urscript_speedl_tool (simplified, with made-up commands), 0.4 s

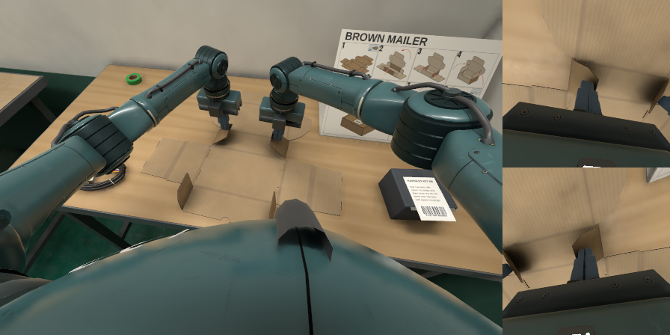R 80 496 476, 1 100 9, 97 1 -24, 1. L -81 496 519, 5 100 6, 96 -3 -27, 0. Base. Head 9 54. Camera 554, 0 81 59, 100 0 0

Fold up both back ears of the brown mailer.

right: speedl(in_tool([-0.149, 0.062, -0.108, -0.03, 0.12, -0.01]), a=5)
right: rq_move(204)
left: speedl(in_tool([-0.102, 0.007, -0.104, 0.00, -0.13, 1.21]), a=5)
left: rq_move(122)
set_base([0.000, 0.000, 0.000])
set_head([0.00, 0.00])
